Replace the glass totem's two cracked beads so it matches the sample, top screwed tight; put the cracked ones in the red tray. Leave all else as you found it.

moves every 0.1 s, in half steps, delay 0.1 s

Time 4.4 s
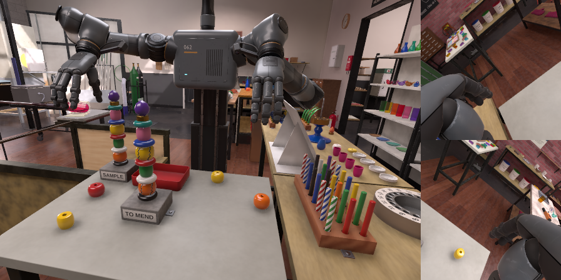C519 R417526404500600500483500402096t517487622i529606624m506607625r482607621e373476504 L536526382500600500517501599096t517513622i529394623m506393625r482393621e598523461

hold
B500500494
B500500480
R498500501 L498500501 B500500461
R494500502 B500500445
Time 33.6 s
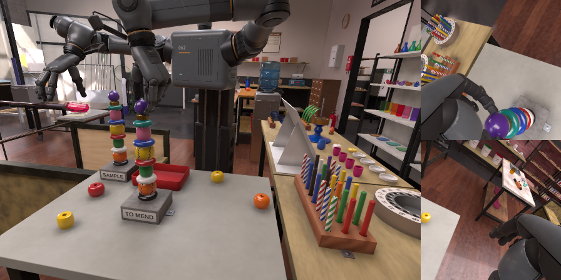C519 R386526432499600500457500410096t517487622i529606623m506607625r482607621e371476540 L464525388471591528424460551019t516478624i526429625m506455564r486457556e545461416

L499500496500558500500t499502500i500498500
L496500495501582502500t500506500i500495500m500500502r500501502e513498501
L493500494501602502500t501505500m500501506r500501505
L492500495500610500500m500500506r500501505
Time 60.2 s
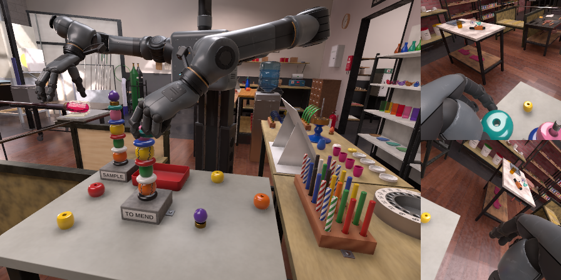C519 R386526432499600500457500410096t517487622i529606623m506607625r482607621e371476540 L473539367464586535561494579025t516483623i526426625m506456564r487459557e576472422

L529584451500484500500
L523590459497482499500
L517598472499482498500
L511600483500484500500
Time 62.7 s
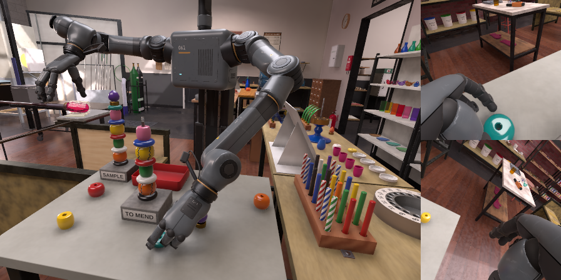C519 R386526432500600500457500410096t517487622i529606623m506607625r482607621e371476540 L479596355456587523536494593031t517486623i526422625m506456564r487458557e562505421

L494410513500508500500i500497500m500501508r500502507
L486402526500514500500m500500506r500501506
L482402537502520499500m500499504r500500504
L479404540502522499500m500499503
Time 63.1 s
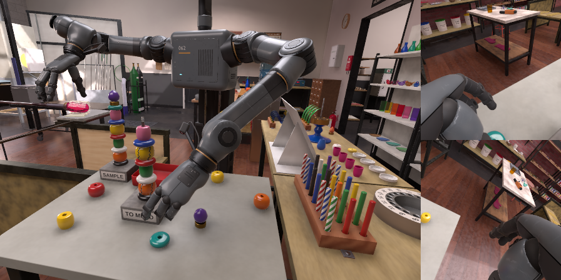C519 R386526432499600500457500410096t517487622i529606623m506607625r482607621e371476540 L477577359457587526543494590035t517489623i527419625m506457572r487460565e569493420

L477402543502524499500
Re500500500 L480404544502524499500m500500501r500500501e515442505
L479402542502524499500e510450505
L477402543504524499500
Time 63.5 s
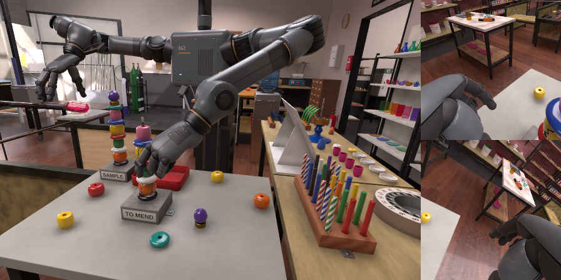C519 R386526432500600500457500410096t517487622i529606623m506607625r482607621e371476540 L473556368463587533557494582036t517489623i527419625m506456575r487460566e572478420

L476406543504524499500
L473416547502524499500
L471448547502518499500
L470494545502510499500
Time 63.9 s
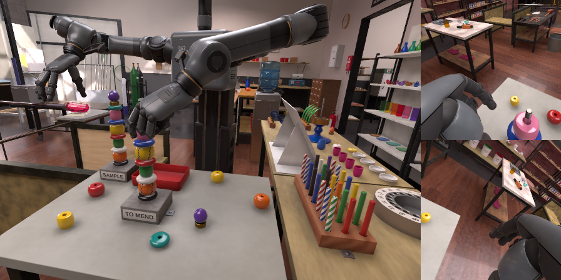C519 R386526432500600500457500410096t517487622i529606623m506607625r482607621e371476540 L468537378470587539570492571036t517489623i527419625m506456575r487460567e575471422

L473524538
L480530527500502500500
L489520515e492498496
L496510506
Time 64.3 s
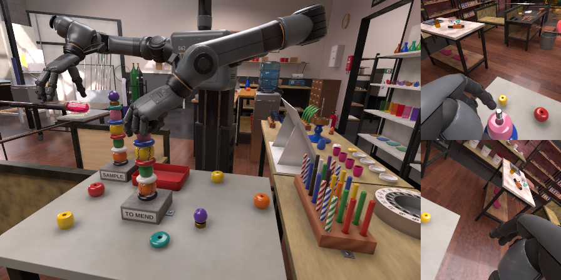C519 R386526432500600500457500410096t517487622i529606623m506607625r482607621e371476540 L464541385471587541572491569036t517489623i527419625m506456575r487460567e573471421

hold
hold
hold
Lt500495500i500505500
hold
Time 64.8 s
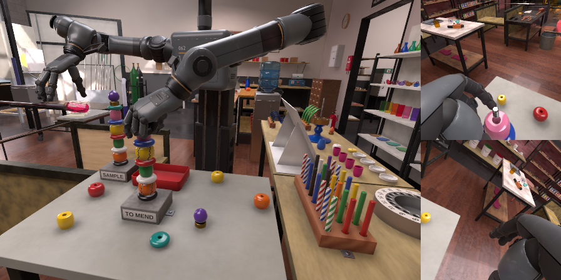C519 R386526432499600500457500410096t517487622i529606623m506607625r482607621e371476540 L463542386471587541572492569036t517489623i527419625m506456575r487460567e572471421

Li500505500
Lt500496500i500505500
Li500505500
Lt500497500i500505500
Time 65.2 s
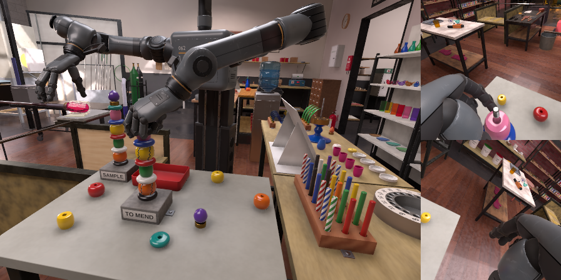C519 R386526432500600500457500410096t517487622i529606623m506607625r482607621e371476540 L463542386471587541572492569029t517485623i526424625m506456575r487460567e572471421

Lt500496500i500505500
Lt500496500i500505500
Lt500496500i500505500
Lt500497500i500503499
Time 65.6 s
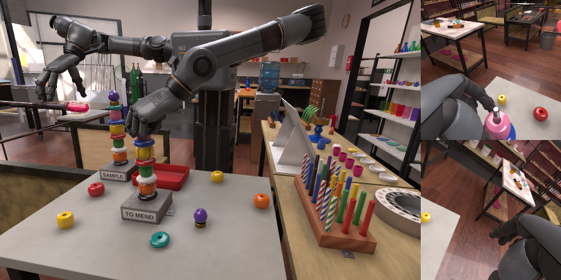C519 R386526432500600500457500410096t517487622i529606623m506607625r482607621e371476540 L463542386471587541572492569021t517481623i526430625m506456575r487460567e572471421

Lt501490498i499510497m500500498r500500498
Lt502482497i499517495m500500497r500500497
L500492500t502481496i499518495
L500478500t502480495i498519494m500500497r500500497
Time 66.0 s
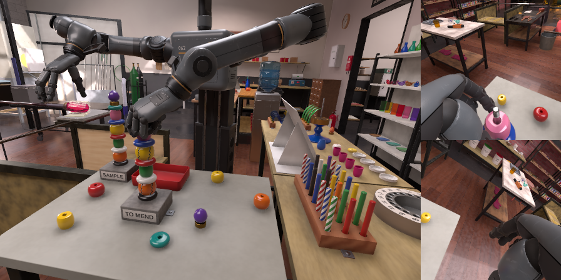C519 R386526432500600500457500410096t517487622i529606623m506607625r482607621e371476540 L463542386471587541572492569019t516479623i525431625m506456572r487460565e572471421

L500458500m500500497r500500497
L503438501m500500497
L501424502t504481496i498519494m500500497r500500497
L500420500
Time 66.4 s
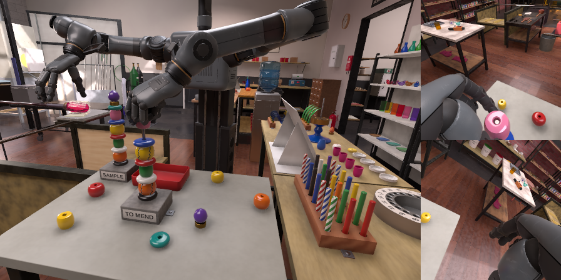C519 R386526432500600500457500410096t517487622i529606623m506607625r482607621e371476540 L463532386471587540572492569018t515478623i525432625m506456569r487460561e574468422

L513438495t505481496m500500497r500500497
L534472487
L551516481m500500497r500499498
L559554480e524510512
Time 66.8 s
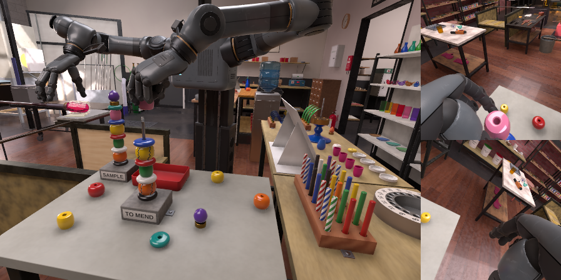C519 R386526432500600500457500410096t517487622i529606623m506607625r482607621e371476540 L468522384471587540572492569018t515479623i525432625m506456566r487460558e577464424

L557580492e524514512
L550588507t505481496m500499499r500499499
L541592523
L535590536
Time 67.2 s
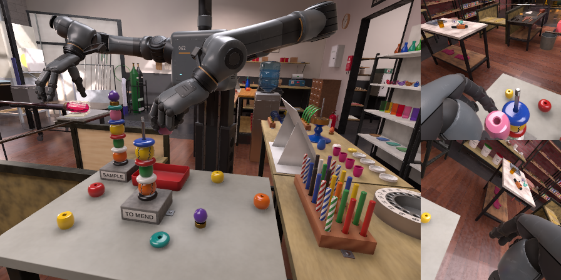C519 R386526432499600500457500410096t517487622i529606623m506607625r482607621e371476540 L479539383471587541572492569019t516479623i525432625m506455564r487458557e583468427

L531588542
L529590545
L531590542e508522504
L531590542e505520502
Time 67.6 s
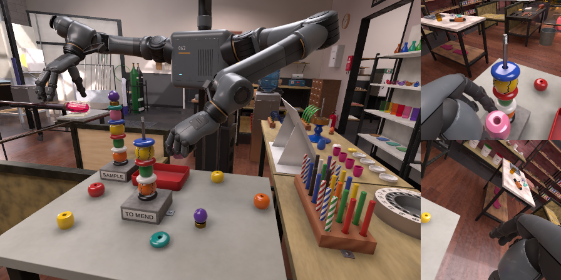C519 R386526432500600500457500410096t517487622i529606623m506607625r482607621e371476540 L486559392471587541572492569019t516479623i525432625m506455564r487458557e586473429

L529590543
L529590545
L525586540
L523584532
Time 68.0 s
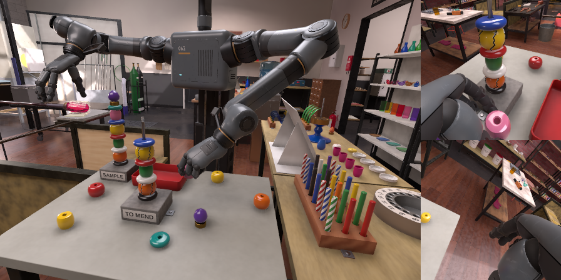C519 R386526432500600500457500410096t517487622i529606623m506607625r482607621e371476540 L493579401471587541572492569019t516479623i525432625m506455564r487458557e588479429

L514576520
L507566508
L501550502
L500530500
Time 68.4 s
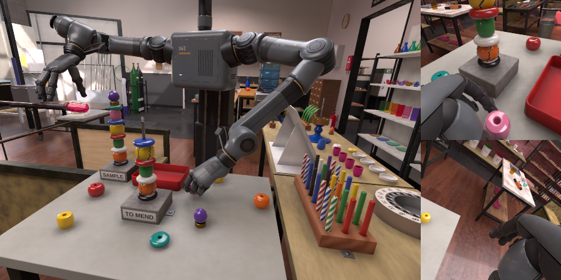C519 R386526432499600500457500410096t517487622i529606623m506607625r482607621e371476540 L495594405471587541572492569019t516479623i525432625m506455564r487458557e588491431

L502514499
L502506499
hold
hold
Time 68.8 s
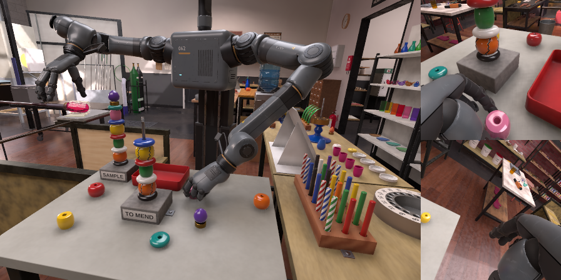C519 R386526432499600500457500410096t517487622i529606623m506607625r482607621e371476540 L495597405471587541572492569019t517479623i525432625m506455564r487458557e587495431

hold
L500500500t502490498i499510497
L500498500t499500500i500501500
Lt500501500i500499500
L500494500t500501500i500499500
L500484500t500502500i500498500
L499468498t500502500i500498500
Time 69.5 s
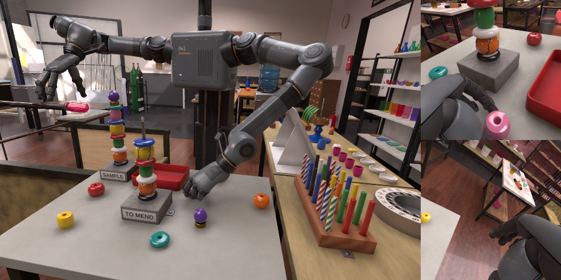C519 R386526432500600500457500410096t517487622i529606623m506607625r482607621e371476540 L495597405471587541572492569022t516481623i526430625m506455564r487458557e587495431

L498444494t501508500i501491500m500501504r500501504
L498424488t501512500i502486500m500500506r500501505
L493424470t500510500m500500506r500501505
L491434454m500500506r500500506
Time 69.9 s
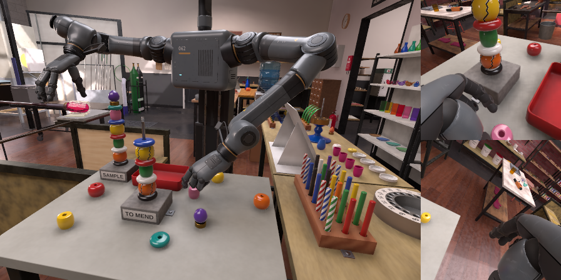C519 R386526432499600500457500410096t517487622i529606623m506607625r482607621e371476540 L495586403471587540572492569032t517488624i526422625m506456567r487459560e589485430

L485436444500500500500m500501505r500501505
L481432439m500501504
L474426437501500502500
L464422443r500500501
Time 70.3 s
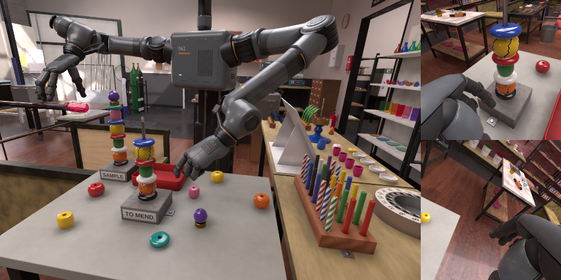C519 R386526432500600500457500410096t517487622i529606623m506607625r482607621e371476540 L492571391471587540572492569041t516494623i527415625m506456574r487460566e586476428

L449422455m500500501
L436424466498500501500
L430430477
L427434487
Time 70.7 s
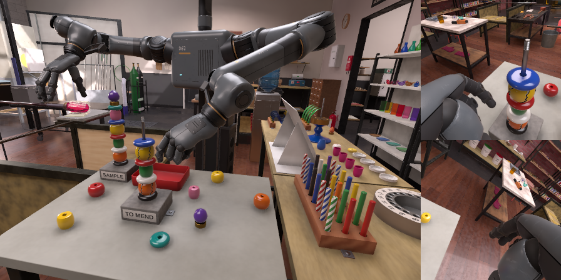C519 R386526432499600500457500410096t517487622i529606623m506607625r482607621e371476540 L482554381470587540572493569041t516494623i527415625m506456575r487460567e581474425

L434456501
L443490519e468494484
L457514529e477494489
L474520527499500503500
